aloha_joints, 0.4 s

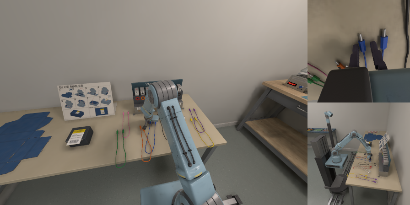R joints -15 43 -2 104 -21 24 35, 607 108 14, 25 -6 -97, -24 -97 0, 26. Torso joints 470. Base. Camera 25 170 671, 78 -14 -61, -17 -99 0
[-0.265, 0.755, -0.040, 1.814, -0.371, 0.413, 0.618, 0.35, 0.470, 0.000, 0.000, 0.000]

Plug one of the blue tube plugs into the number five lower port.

[-0.264, 0.756, -0.041, 1.816, -0.371, 0.411, 0.618, 0.00, 0.470, 0.000, 0.000, 0.000]
